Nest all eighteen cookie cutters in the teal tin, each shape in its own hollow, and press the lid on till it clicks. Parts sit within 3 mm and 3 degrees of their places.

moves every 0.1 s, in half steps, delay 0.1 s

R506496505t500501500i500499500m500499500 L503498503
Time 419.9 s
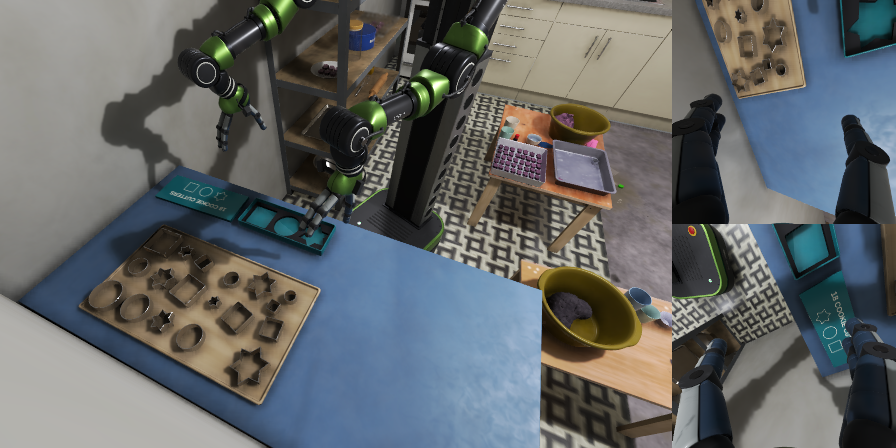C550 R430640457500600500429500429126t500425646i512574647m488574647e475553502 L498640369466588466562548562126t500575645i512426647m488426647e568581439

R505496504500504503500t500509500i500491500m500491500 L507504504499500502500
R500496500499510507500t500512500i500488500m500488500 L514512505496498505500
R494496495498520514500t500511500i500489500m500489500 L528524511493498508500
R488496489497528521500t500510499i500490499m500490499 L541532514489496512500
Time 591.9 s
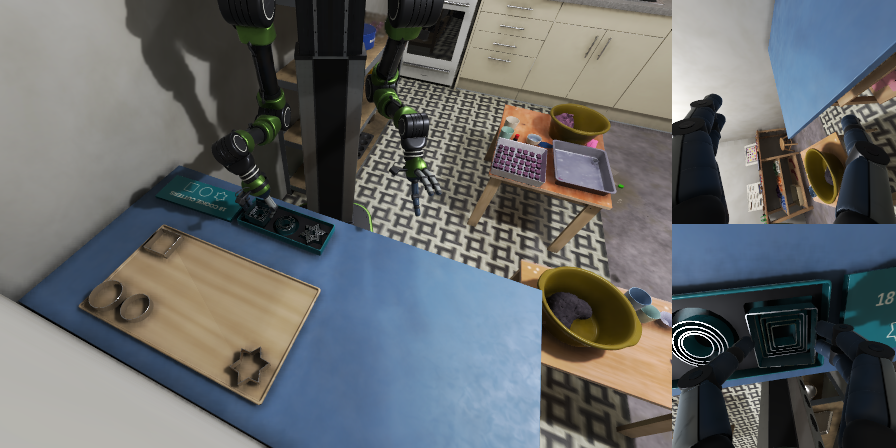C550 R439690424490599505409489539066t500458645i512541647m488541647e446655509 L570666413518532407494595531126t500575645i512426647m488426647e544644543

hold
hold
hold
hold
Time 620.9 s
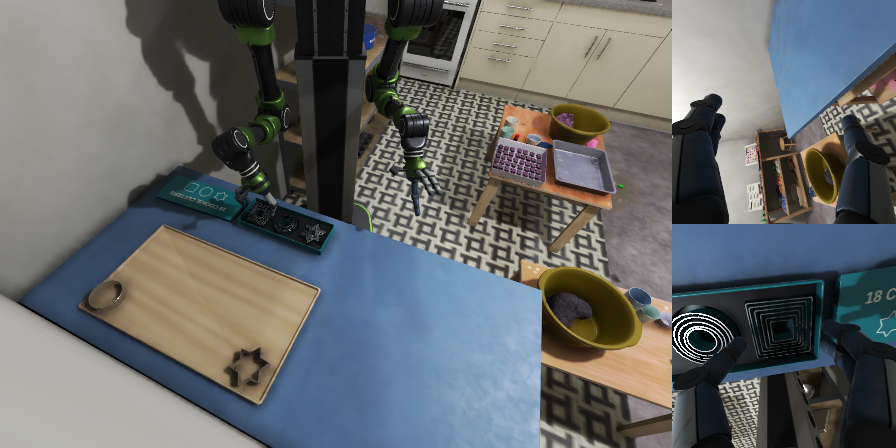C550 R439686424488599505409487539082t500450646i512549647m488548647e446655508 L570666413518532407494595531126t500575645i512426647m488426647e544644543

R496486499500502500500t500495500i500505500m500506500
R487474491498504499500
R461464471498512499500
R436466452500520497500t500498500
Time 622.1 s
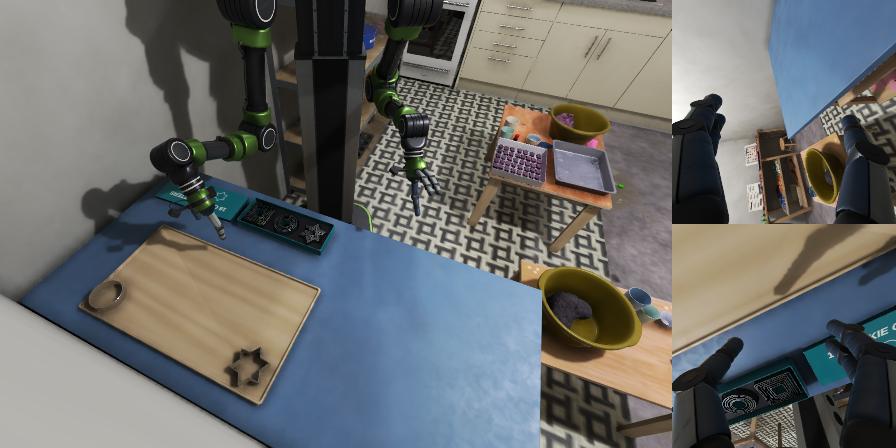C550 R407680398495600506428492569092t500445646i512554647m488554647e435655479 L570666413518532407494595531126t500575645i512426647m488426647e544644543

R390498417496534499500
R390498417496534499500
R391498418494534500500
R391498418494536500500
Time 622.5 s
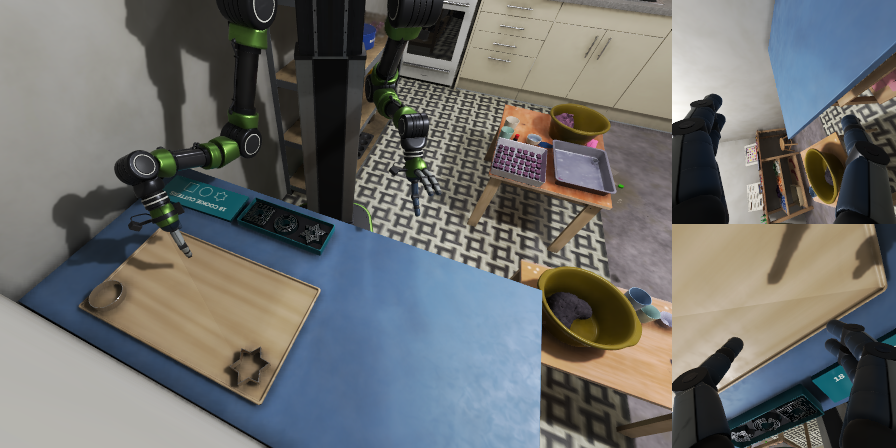C550 R389680383498600506443494582092t500445646i512554647m488554647e425650466 L570666413518532407494595531126t500575645i512426647m488426647e544644543

R391498418494536500500
R391496418494536500500
R391496418494534500500
R391498418493534499500
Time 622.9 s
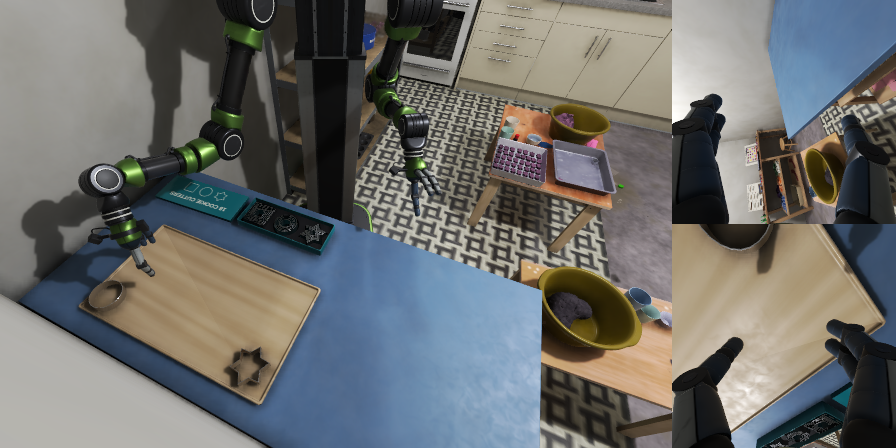C550 R371680369500600504461496592092t500445646i512554647m488554647e415642454 L569666413518532407494595531126t500575645i512426647m488426647e544644543

R391502418494534500500
R395506419494534500500
R411518432496526502500
R431530445496518502500
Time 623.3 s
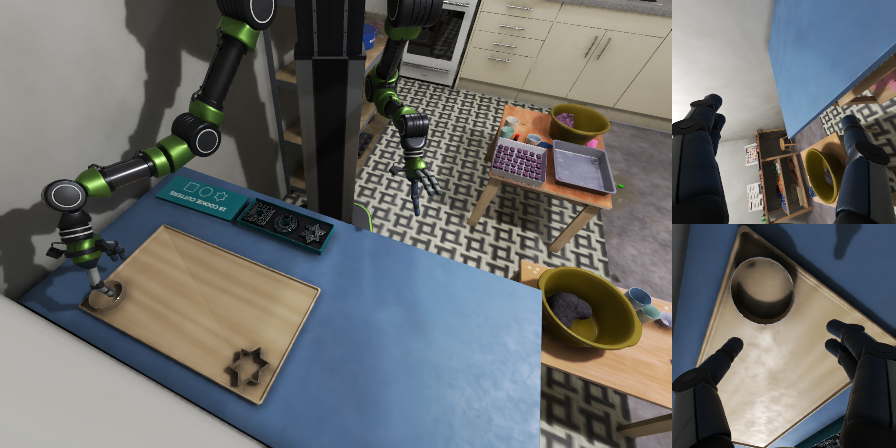C550 R354681355501600502479499598092t500445646i512554647m488554647e403630441 L569666413518532407494595531126t500575645i512426647m488426647e544644543

R460532467
R482524484
R495514496497500503500
hold
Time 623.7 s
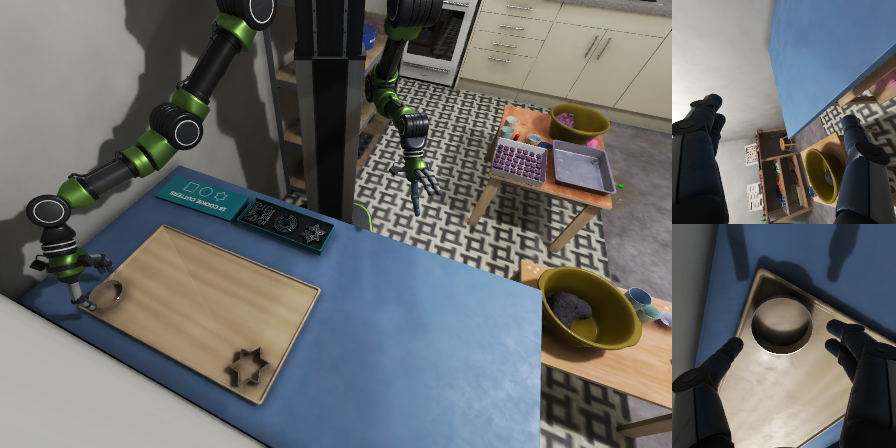C550 R346686349501600501484500599092t500445646i512554647m488554647e396618434 L569666413518532407494595531126t500575645i512426647m488426647e544644543

hold
hold
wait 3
R503496503
R505496504
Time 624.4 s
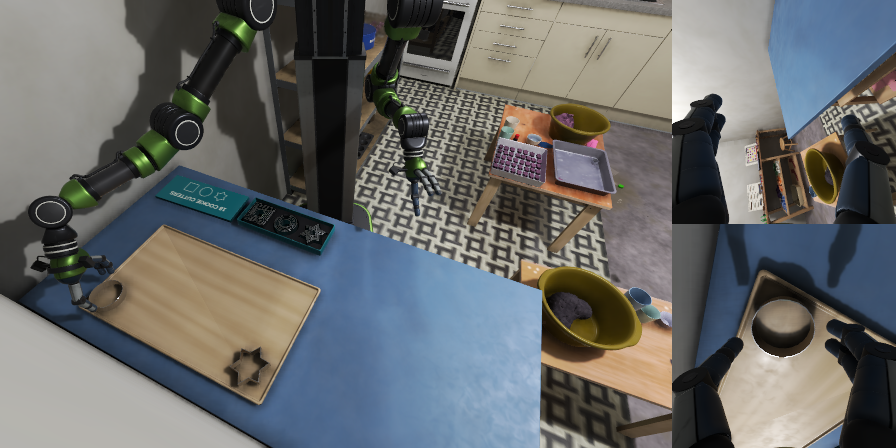C550 R346686349500600500484500599092t500445646i512554647m488554647e396618434 L569666413518532407494595531126t500575645i512426647m488426647e544644543

hold
hold
hold
R503506500
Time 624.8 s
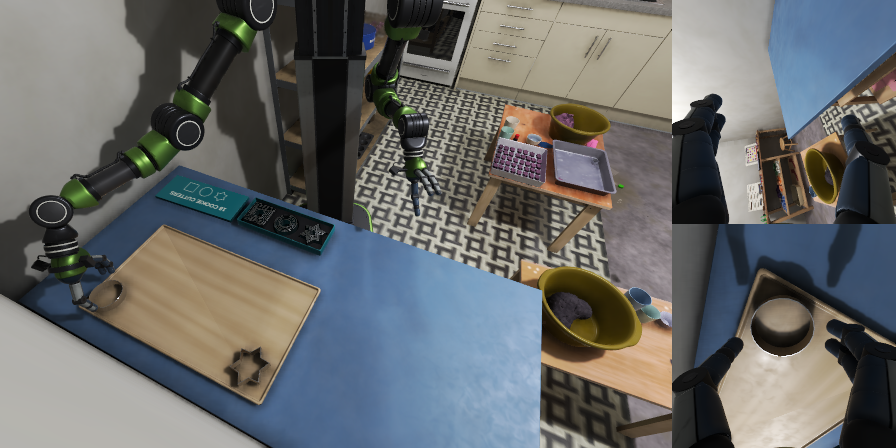C550 R347686349500600500484500599092t500445646i512554647m488554647e396619434 L569666413518532407494595531126t500575645i512426647m488426647e544644543

R504516498
R504528498
R504534498
R503528500
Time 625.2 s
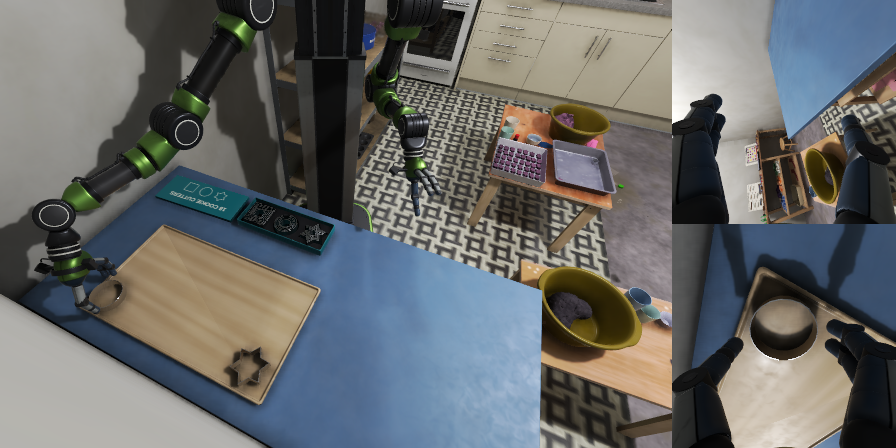C550 R347689349501600500484500599092t500445646i512554647m488554647e396617434 L569666413518532407494595531126t500575645i512426647m488426647e544644543

R502518501
hold
hold
hold
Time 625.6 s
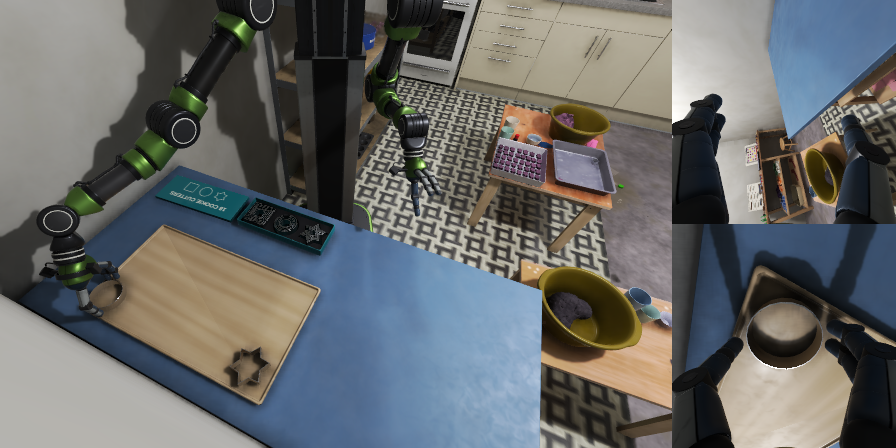C550 R347693349500600500484500599092t500445646i512554647m488554647e395615432 L569666413518532407494595531126t500575645i512426647m488426647e544644543

R503498503
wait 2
Rt500504500i500497500m500496500
hold
Rt500504500
Rt500504500i500497500m500496500
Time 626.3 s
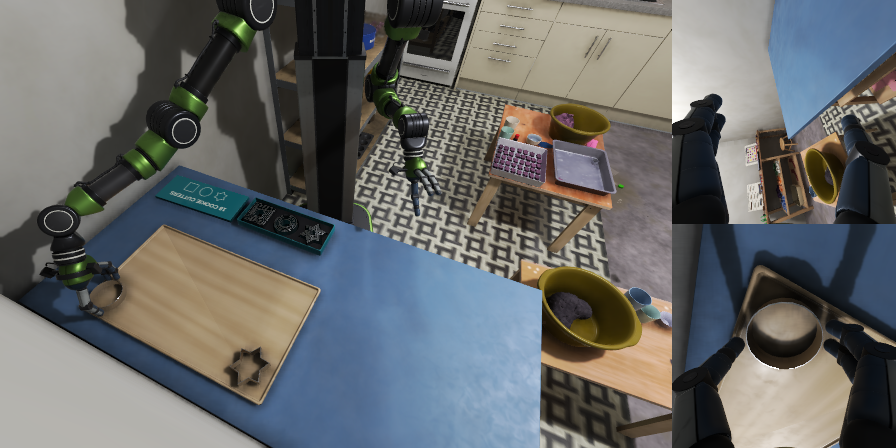C550 R347693349500600500484500599088t500447646i512552647m488552647e395616432 L569666413518532407494595531126t500575645i512426647m488426647e544644543

Rt500504500i500497500m500496500
Rt500504500m500496500
Rt500505500i500497500m500496500
Rt500499500i500497500m500501500
Rt500499500
Rt500503500i500499500m500498500
Rt500509500i500498500m500495500
Ri500497500m500494500
Ri500496500
Ri500495500m500493500
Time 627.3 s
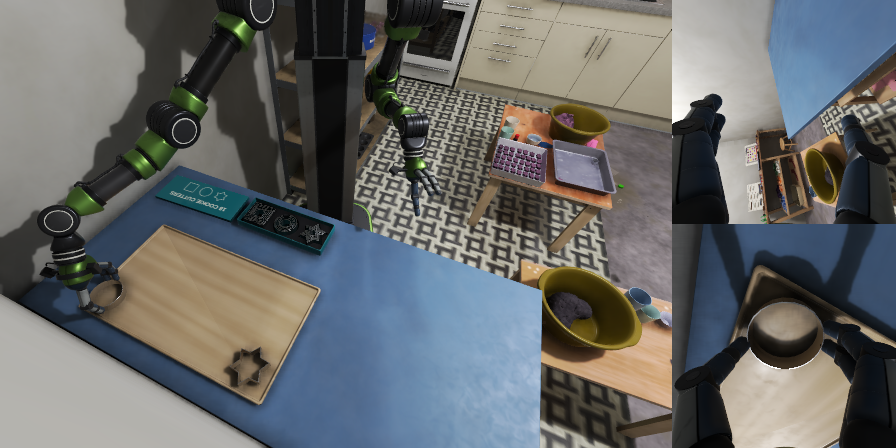C550 R347693349500600500484500599078t500453646i512549647m488548647e395616432 L569666413518532407494595531126t500575645i512426647m488426647e544644543

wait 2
R502480501
R505462504
R518434510500496500500
R541418523500494500500
R574426541500492500500
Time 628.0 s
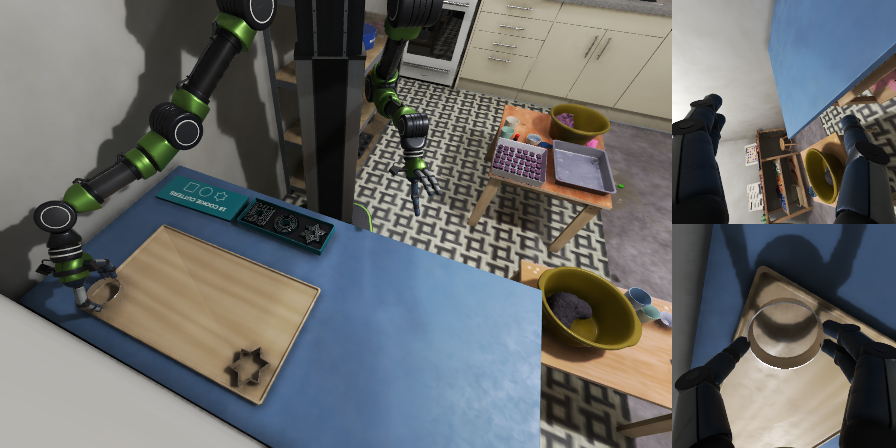C550 R347688349500600500484500599078t500453646i512549647m488548647e397618434 L569666413518532407494595531126t500575645i512426647m488426647e544644543

R603448558500490500500
R624474568500488500500
R631488572501488498500
R634496572503488500500
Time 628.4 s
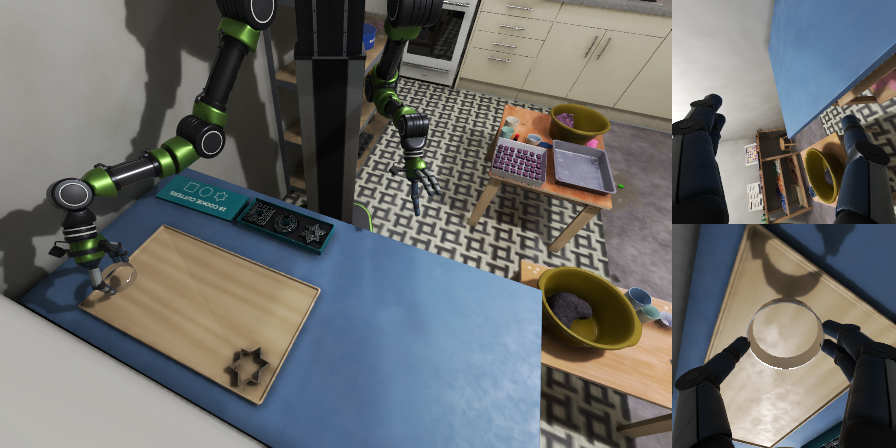C550 R361678357500600499478501598078t500453646i512549647m488548647e407634444 L570666413518532407494595531126t500575645i512426647m488426647e544644543

R631498572503488500500
R634500572501486498500
R634500572501486498500
R634500572501488498500
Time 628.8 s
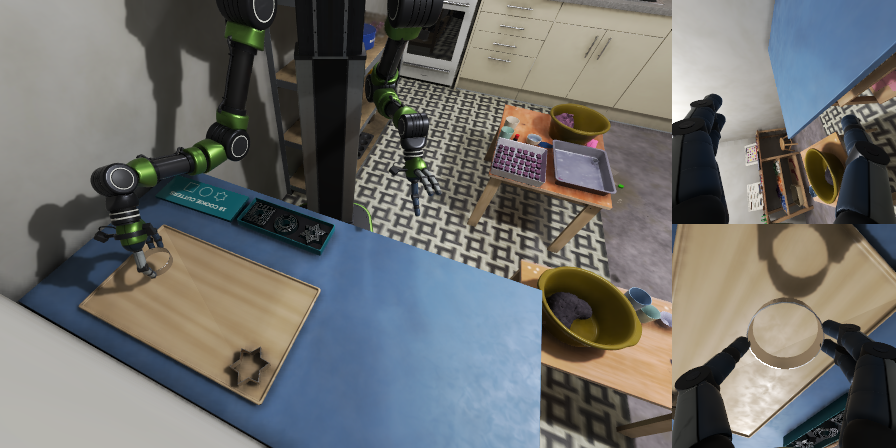C550 R382678368499600499472501596078t500453646i512549647m488548647e420646457 L569666413518532407494595531126t500575645i512426647m488426647e544644543

R634500572501488498500
R631500572501488498500
R631500572501486498500
R631500572501486498500
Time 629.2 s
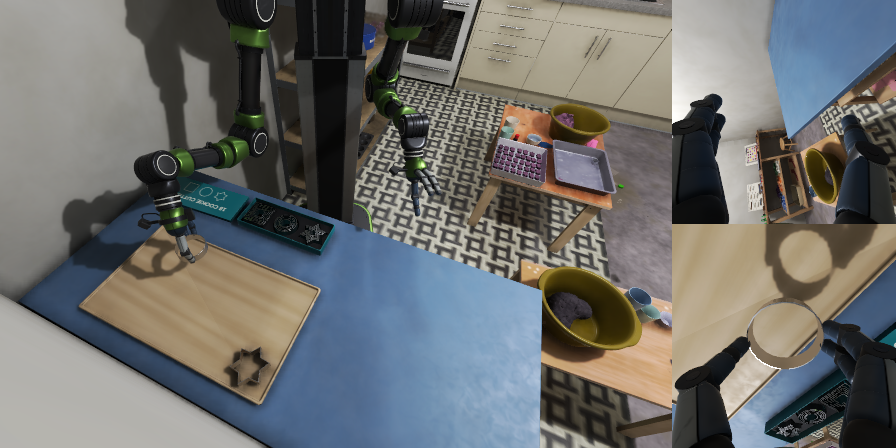C550 R403678380499600499465500594078t500453646i512549647m488548647e432652470 L570666413518532407494595531126t500575645i512426647m488426647e544644543

R632500571501486498500
R631500572501488498500
R631500572501488498500
R631498572500488497500
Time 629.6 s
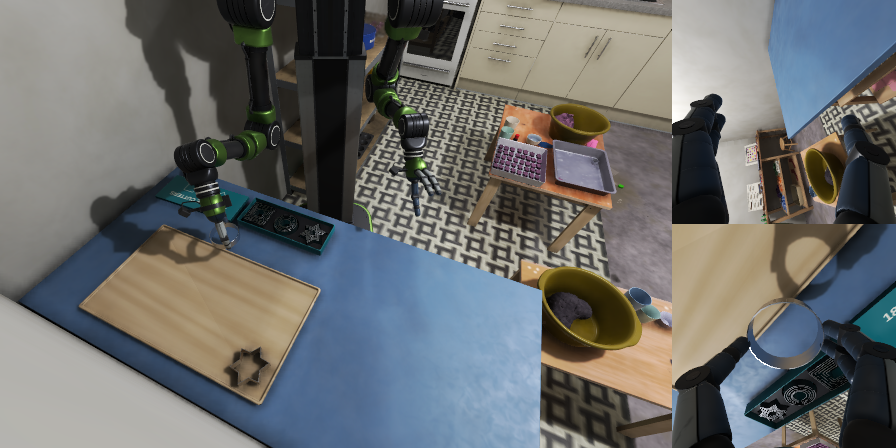C550 R424678392499600500458500591078t500453646i512549647m488548647e440656484 L570666413518532407494595531126t500575645i512426647m488426647e544644543

R629498571500488497500
R629502571500488497500
R626506568501488498500
R612520561501490498500
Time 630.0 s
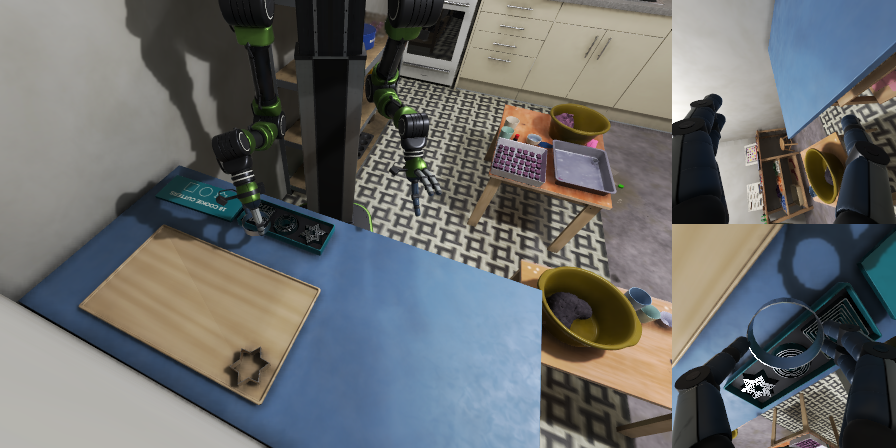C550 R445678404500600500452500588078t500453646i512549647m488548647e443656499 L570666413518532407494595531126t500575645i512426647m488426647e544644543

R591532551500492500500
R559536533
R531530519
hold
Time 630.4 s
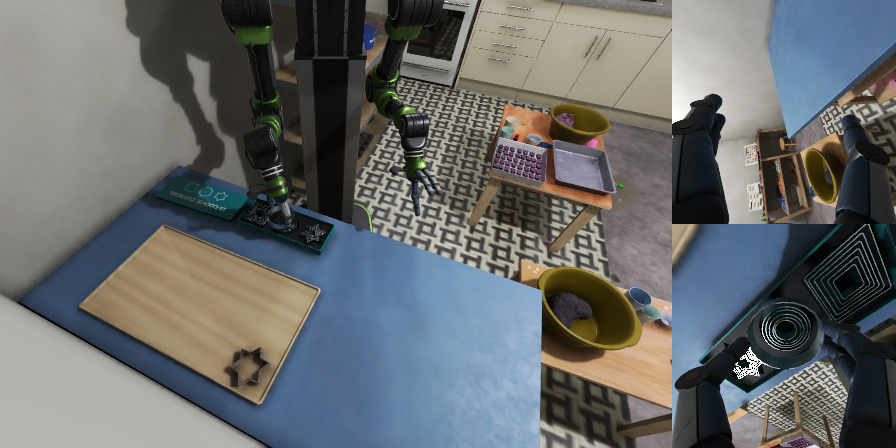C550 R461682413499600500448500585078t500453646i512549647m488548647e441655509 L570666413518532407494595531126t500575645i512426647m488426647e544644543

R503508503500500497500
hold
hold
hold
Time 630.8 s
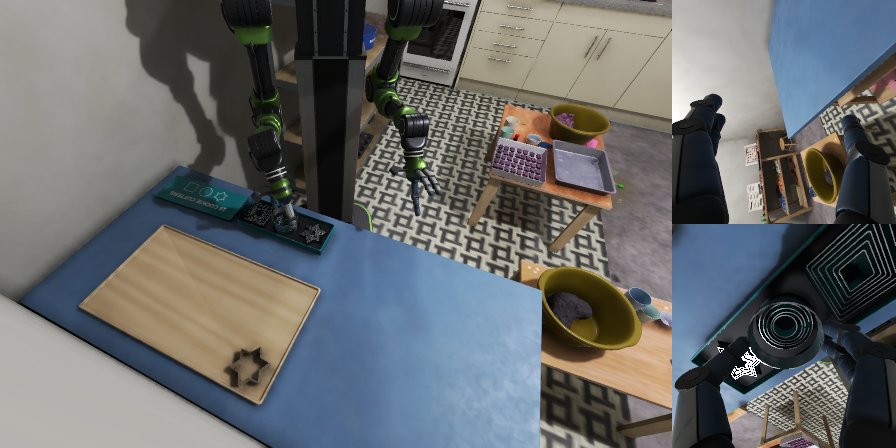C550 R463684414500600500448500585078t500453646i512549647m488548647e440655510 L570666413518532407494595531126t500575645i512426647m488426647e544644543

hold
hold
R497500500
hold
hold
R500500500
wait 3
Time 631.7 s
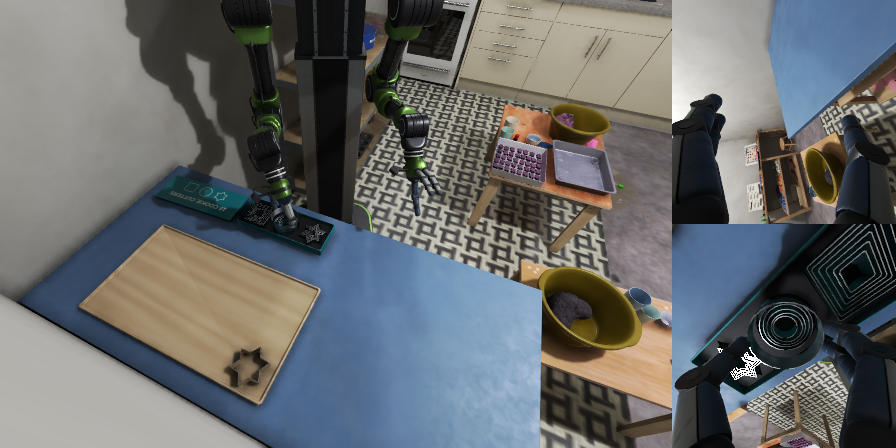C550 R462685414501600500448501585078t500453646i512549647m488548647e440655510 L570666413518532407494595531126t500575645i512426647m488426647e544644543

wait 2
R500508503
R500516503
R500524503
R500526503
R500522503
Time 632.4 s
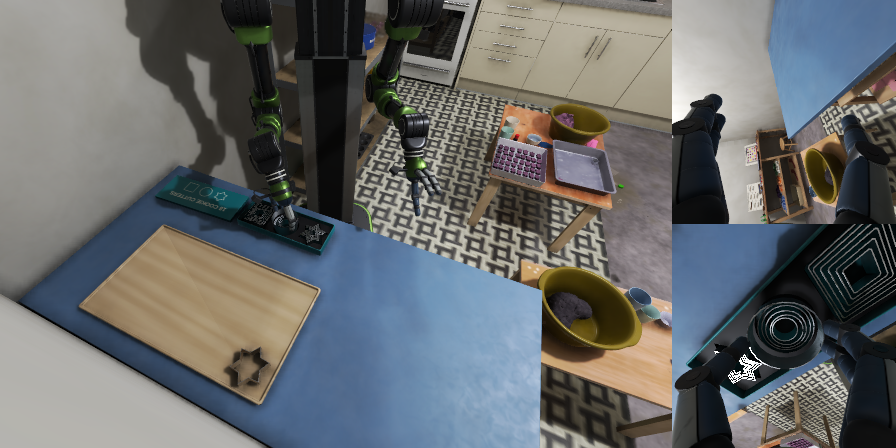C550 R462687414501600500448500585078t500453646i512549647m488548647e440654511 L570666413518532407494595531126t500575645i512426647m488426647e544644543

R499514502
R500508500
hold
hold
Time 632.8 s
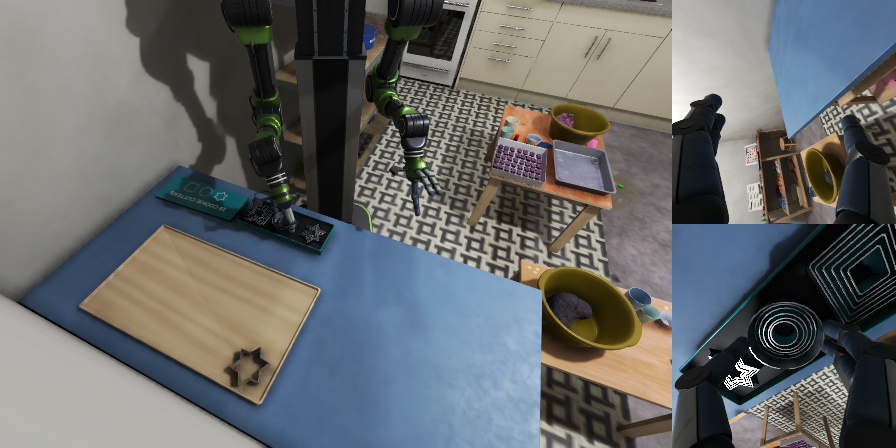C550 R462690414501600500448500585078t500453646i512549647m488548647e440654512 L570666413518532407494595531126t500575645i512426647m488426647e544644543

hold
R499504502
R499510502
R500514503
R502514501
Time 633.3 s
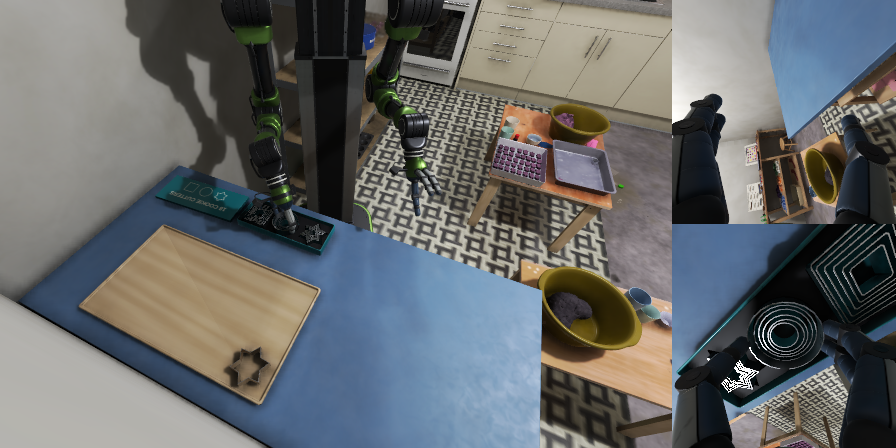C550 R462691414501600500448501585078t500453646i512549647m488548647e440654512 L570666413518532407494595531126t500575645i512426647m488426647e544644543

R502512501
hold
hold
hold
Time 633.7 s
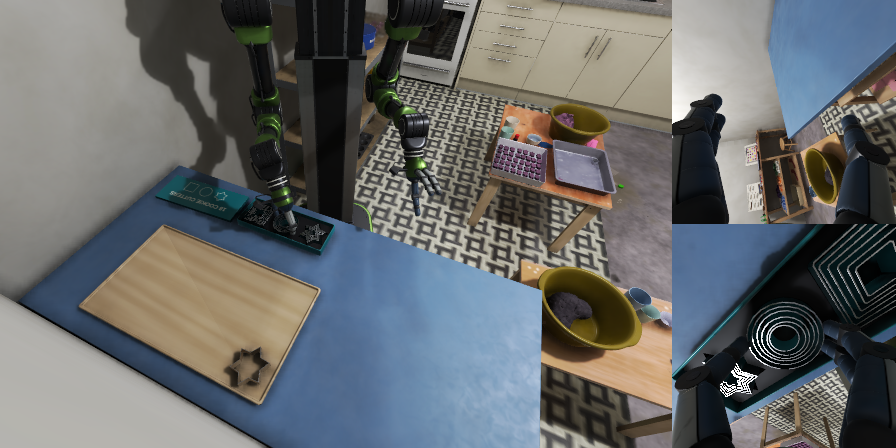C550 R462693414501600500448501585078t500453646i512549647m488548647e440654513 L570666413518532407494595531126t500575645i512426647m488426647e544644543

hold
Rt500503500i500497500m500497500
Rt500499500i500500501m500500501
Rt500498500i500502500m500502500
Rt500497500i500503500m500503500
Rt500496500i500504500m500504500
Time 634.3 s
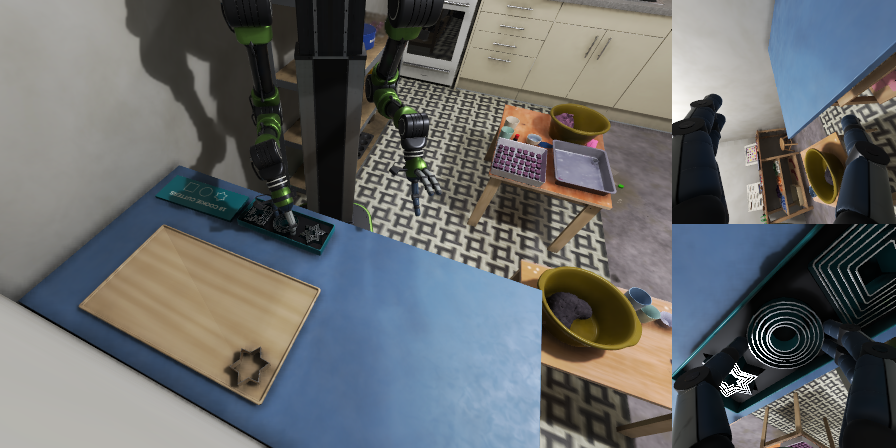C550 R462693414501600500448501585082t500451646i512550647m488550647e440654513 L570666413518532407494595531126t500575645i512426647m488426647e544644543

Rt500496500
Rt500496500i500501500m500502500
Ri500500499
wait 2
R499492502
R499478502
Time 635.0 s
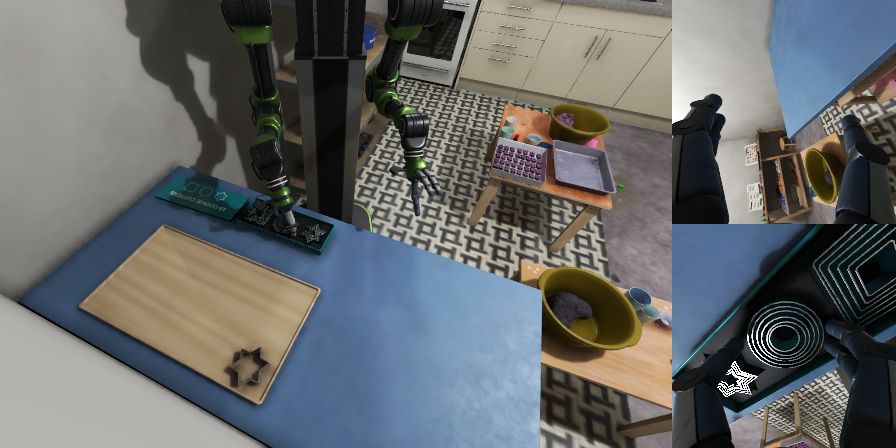C550 R462693414501600500448501585090t500446646i512553647m488553647e440654513 L570666413518532407494595531126t500575645i512426647m488426647e544644543

R491456495500502500500
R475432486500504500500
R450426472500508500500
R420440454500510500500
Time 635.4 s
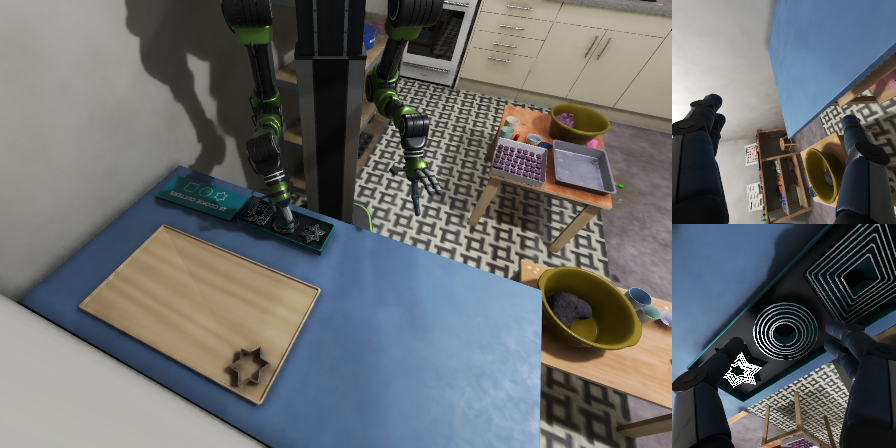C550 R460685413501600499449501586090t500446646i512553646m488553647e440654511 L570666413518532407494595531126t500575645i512426647m488426647e544644543

R400462441500512500500
R387482435502514501500
R381492433502514501500
R381496433502514501500
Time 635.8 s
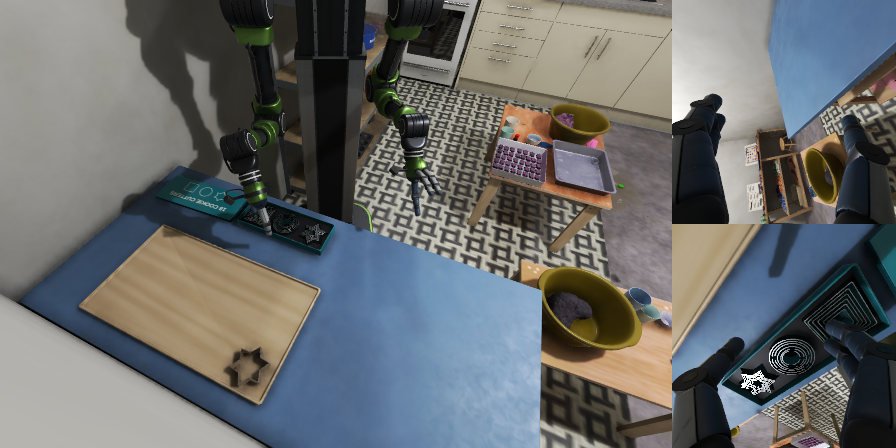C550 R445679403501600500455501589090t500446646i512553646m488553647e443656500 L570666413518532407494595531126t500575645i512426647m488426647e544644543

R381496433499514502500
R381496433499514502500
R381496433499514502500
R381496433499514502500
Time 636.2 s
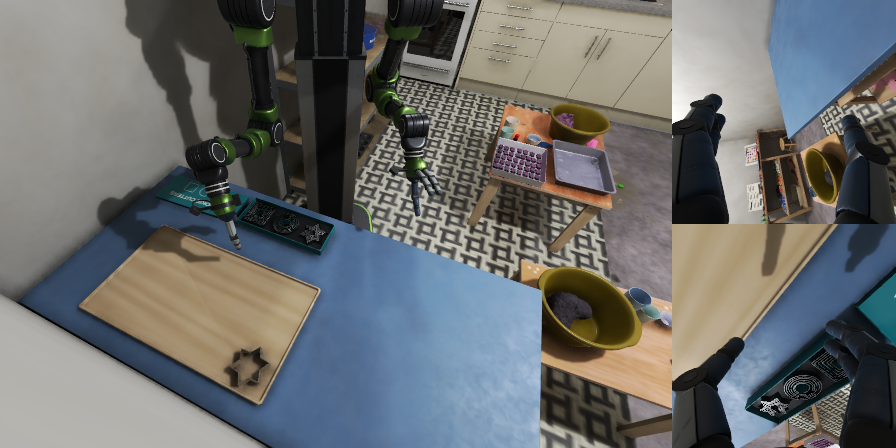C550 R426679392501600500462500593090t500446646i512553646m488553647e441656486 L570666413518532407494595531126t500575645i512426647m488426647e544644543

R381496433499514502500
R381496433499514502500
R381496433499514502500
R381496433500514503500
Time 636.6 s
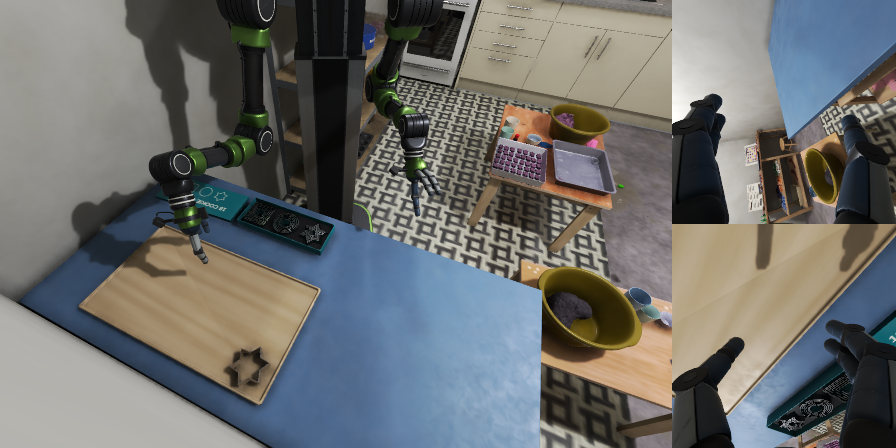C550 R406679380501600500469500595090t500446646i512553646m488553647e434653472 L570666413518532407494595531126t500575645i512426647m488426647e544644543

R381496433499514502500
R382496434499514502500
R391496439499512502500
R406496447499512502500
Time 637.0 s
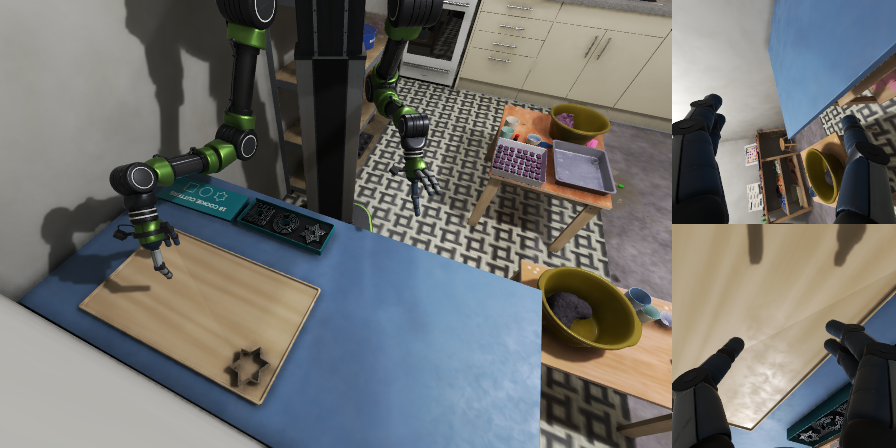C550 R387679368501600500477500597090t500446646i512553646m488553647e424647459 L570666413518532407494595531126t500575645i512426647m488426647e544644543

R426496459
R453496475499506502500
R475496486
hold
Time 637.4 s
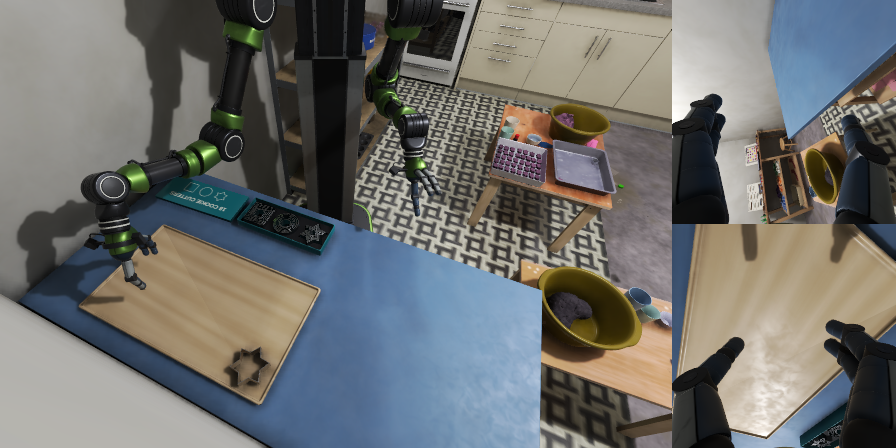C550 R375679361501600500482500598090t500446646i512553646m488553647e416641450 L569666413518532407494595531126t500575645i512426647m488426647e544644543

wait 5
R503496503
hold
hold
hold
hold
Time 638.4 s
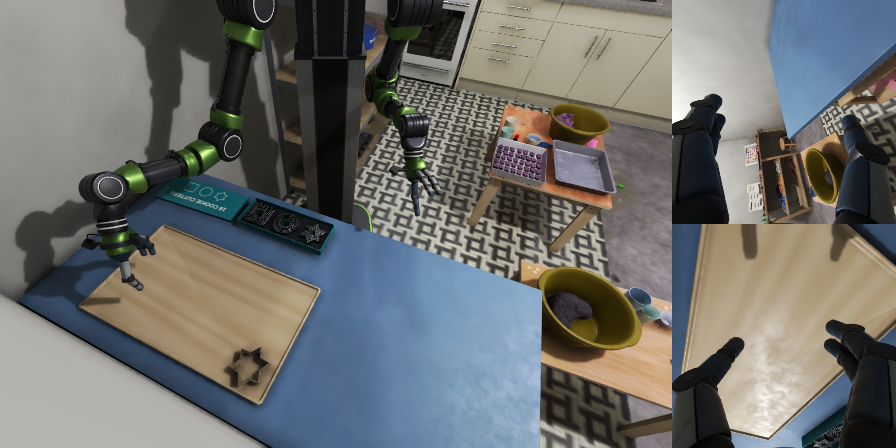C550 R375678360500600500482500598090t500446646i512553646m488553647e416641449 L570666413518532407494595531126t500575645i512426647m488426647e544644543

B502504500
B506512500
B510521500
B514529500
R508496499 B517536499
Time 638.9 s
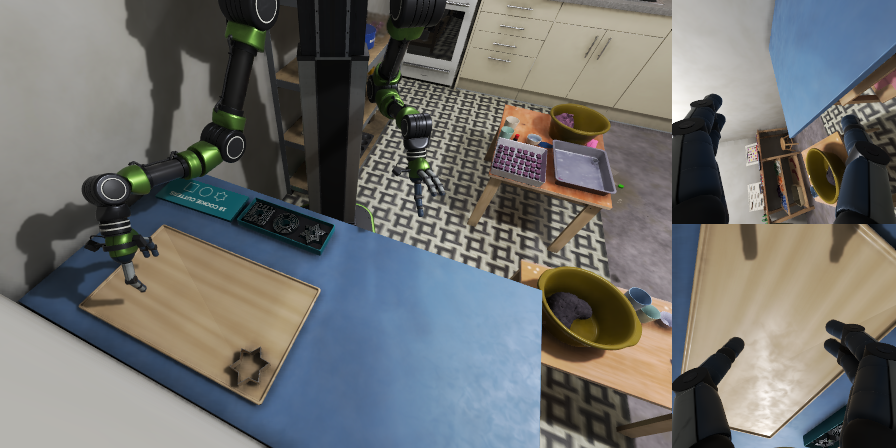C550 R378678359501600499482501598090t500446646i512553646m488553647e420641447 L573665411518532407495595531126t500575645i512426647m488426647e548644541

B521543499
B524550499
B526555500
B528559500
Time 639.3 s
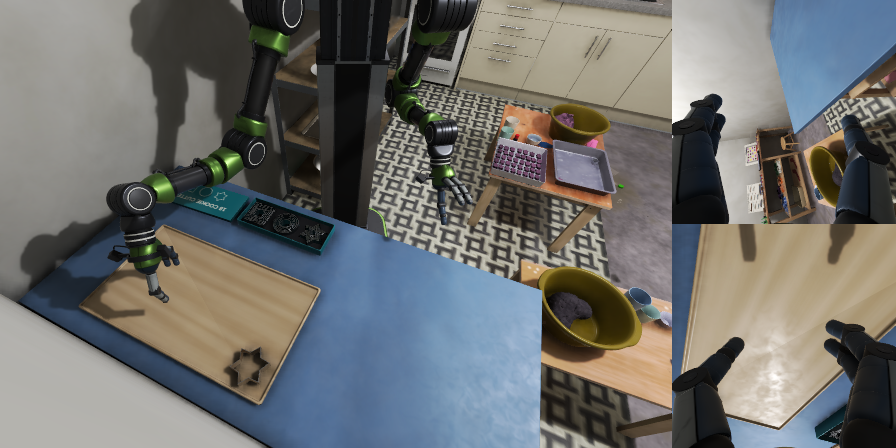C550 R397678351501600500482501598090t500446646i512553646m488553647e438641440 L592666403518532407494595531126t500575645i512426647m488426647e566644533

B529562500
B530564499
B531564499
B531564499
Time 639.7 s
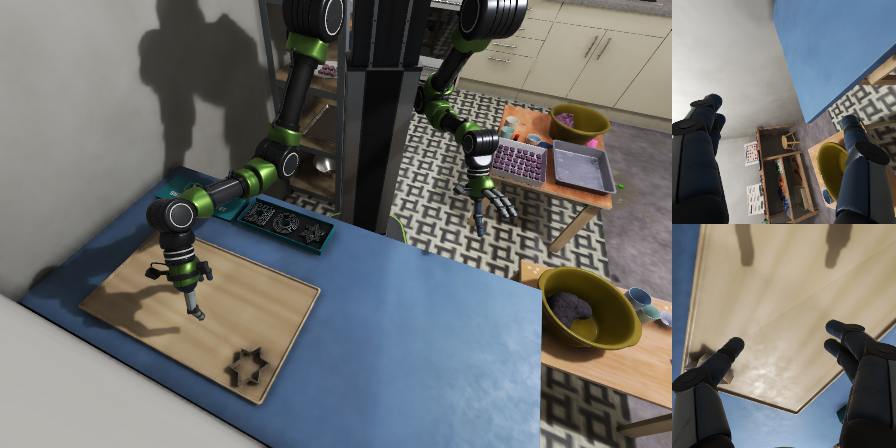C550 R423678340500600500482500598090t500446646i512553646m488553647e464641429 L618666392517532407494595531126t500575645i512426647m488426647e593644522

B530562499
B528559499
B527555500
B524551500
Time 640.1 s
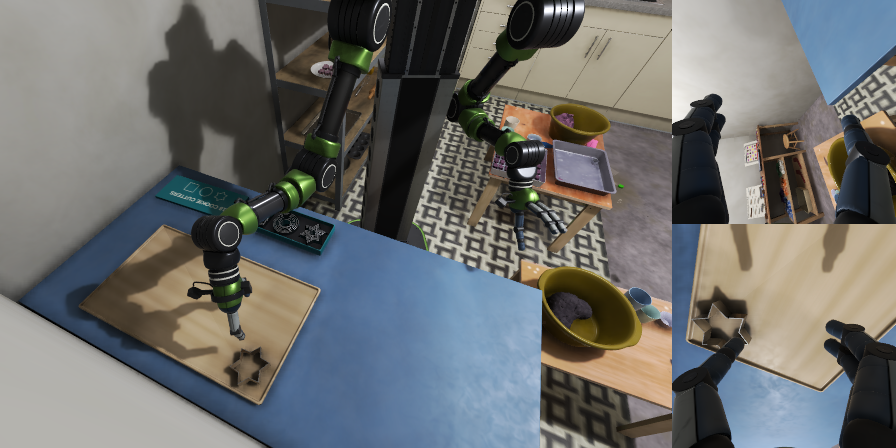C550 R449678328500600500483500598090t500446646i512553646m488553647e491641417 L645666379517532407494595531126t500575645i512426647m488426647e620644510

B521545500
B518537499
B515530500
B511522500
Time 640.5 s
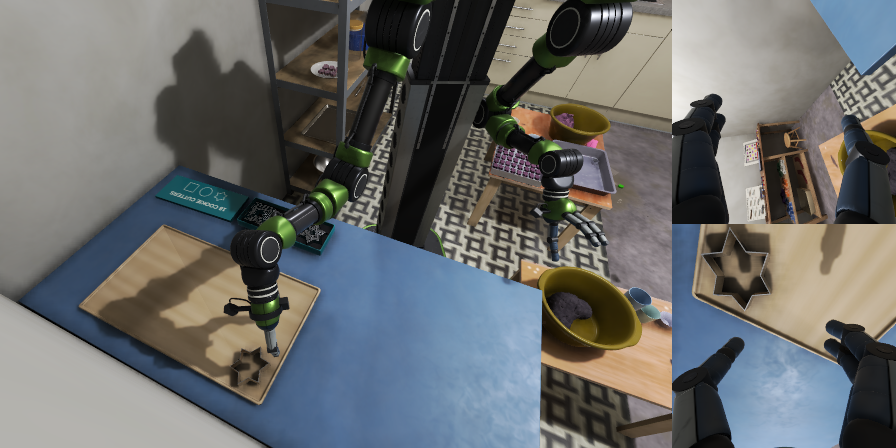C550 R469678320500600500483500598090t500446646i512553646m488553647e510641409 L665666371517532407494595531126t500575645i512426647m488426647e639644502

B506513500
B502505500
hold
hold
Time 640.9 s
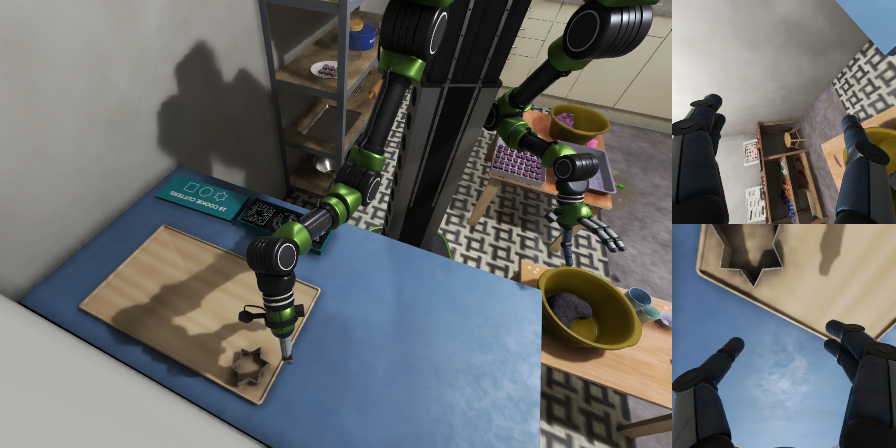C550 R476678317500600500483500598090t500446646i512553646m488553647e517641406 L671666368517532407494595531126t500575645i512426647m488426647e646644499

hold
hold
hold
hold
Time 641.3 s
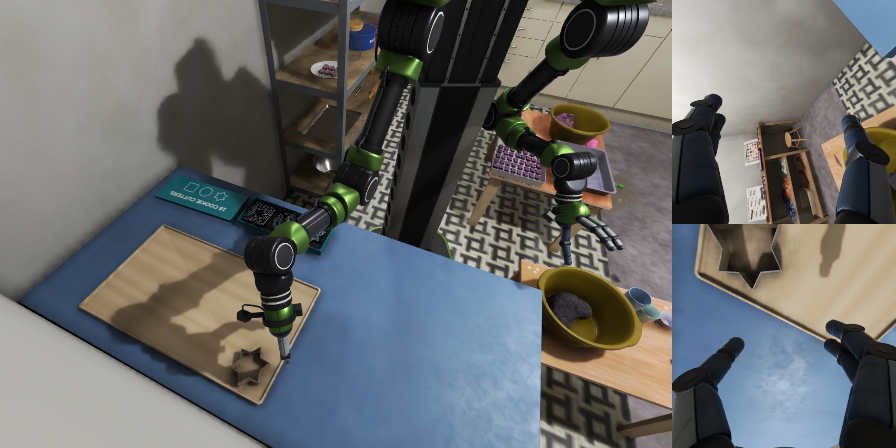C550 R475678317501600500483500598090t500446646i512553646m488553647e517641406 L670666368517532407494595531126t500575645i512426647m488426647e646644499

hold
hold
R490498496t500504500i500495500m500497499
R478498489
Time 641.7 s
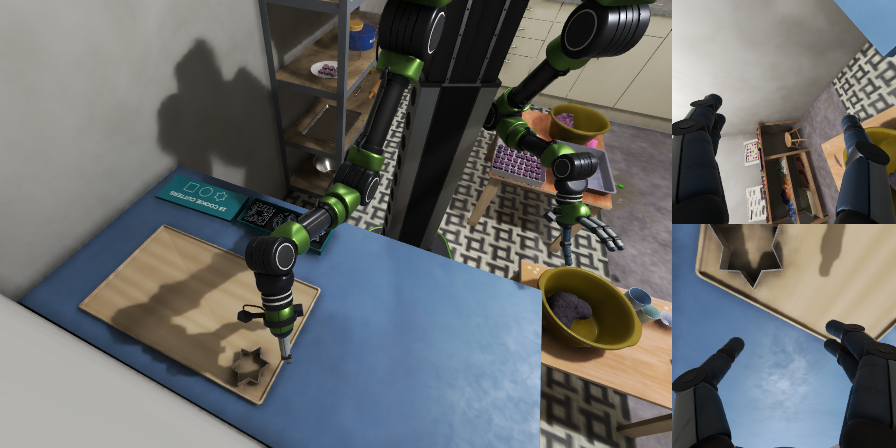C550 R475678317500600500483500598090t500446646i512553646m488553647e517641406 L670666368517532407494595531126t500575645i512426647m488426647e646644499

R452498476500504500500t500505500i500495500m500496500
R430502465500508500500t500501500i500499500m500499500
R409508455500512500500t500504500i500496500m500496500
R403516452499514502500t500502500i500498500
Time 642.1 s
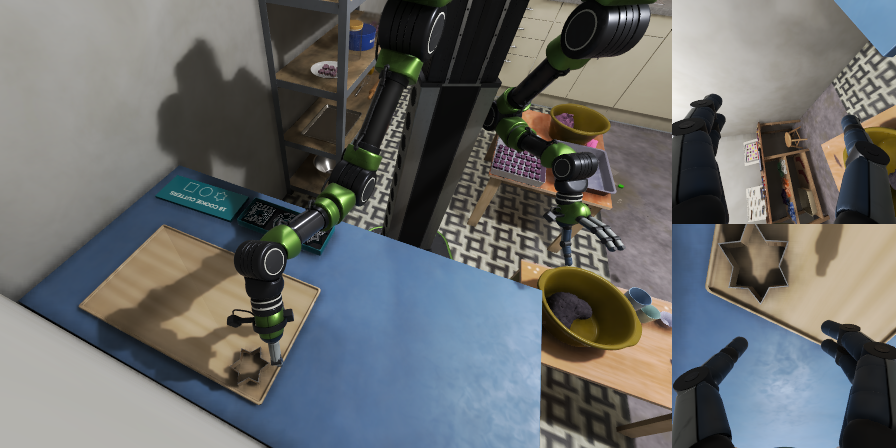C550 R469678313501600500484500599081t500450646i512548646m488549647e513637402 L670666368517532407494595531126t500575645i512426647m488426647e646644499

R418526460t500503500i500497500
R443532471499506502500t500500499i500499500m500499500
R469530486t500501500i500500501
R487520494i500501500
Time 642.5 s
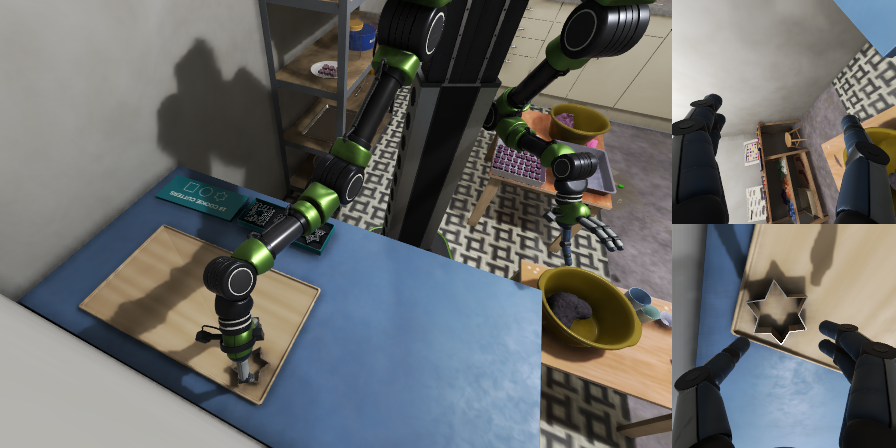C550 R455683306501600500490500600076t500453645i512546646m488547646e504626393 L670666368517532407494595531126t500575645i512426647m488426647e646644499

hold
R502502501
hold
Rt500499500
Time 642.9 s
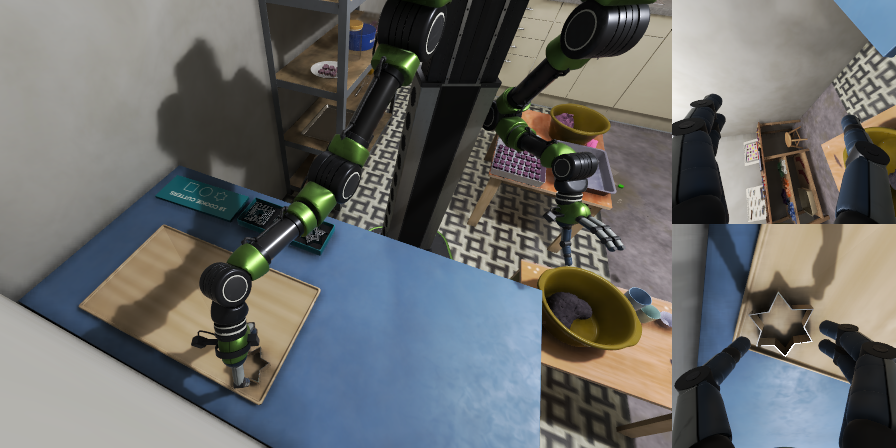C550 R453685305501600500491500600076t500453646i512547647m488547646e502623392 L670666368517532407494595531126t500575645i512426647m488426647e646644499

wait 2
R500508503502500501500
R497520503
R497532503
R499538502
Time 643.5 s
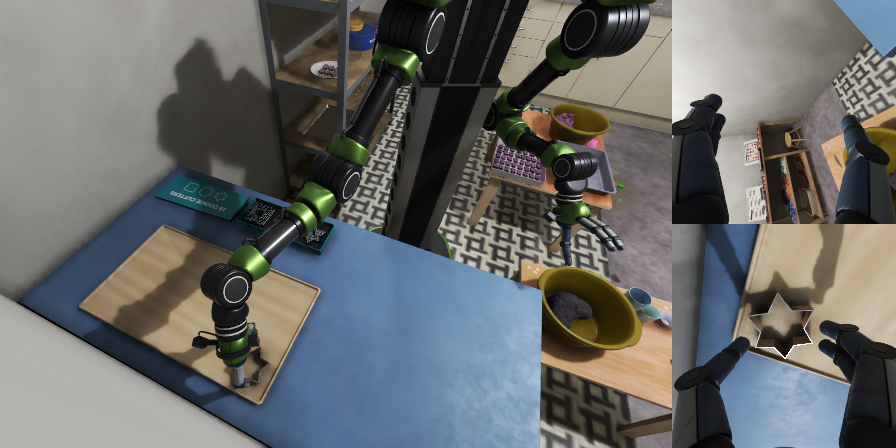C550 R453687305500600500491500600077t500452646i512547647m488547646e502623392 L670666368517532407494595531126t500575645i512426647m488426647e646644499

R500532503
R502520501
hold
hold
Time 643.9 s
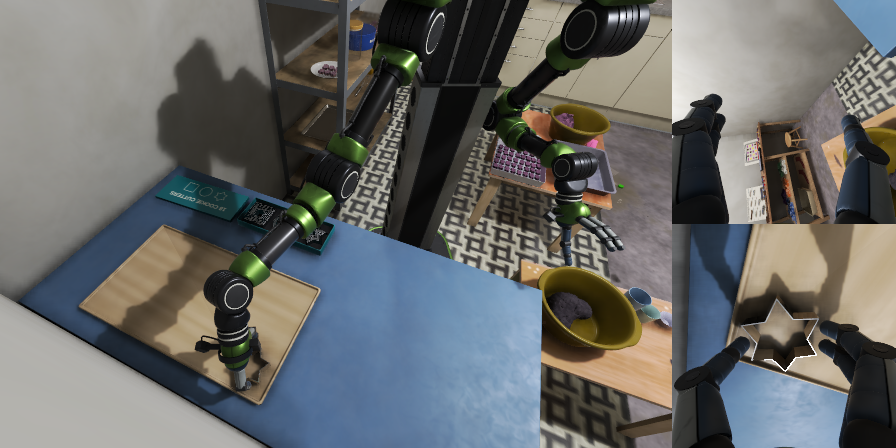C550 R453693305500600501491499600077t500452646i512547647m488547646e501622391 L670666368517532407494595531126t500575645i512426647m488426647e646644499

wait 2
Rt500505500i500495500m500495500
hold
Rt500505500i500495500m500495500
Rt500505500i500495500m500495500
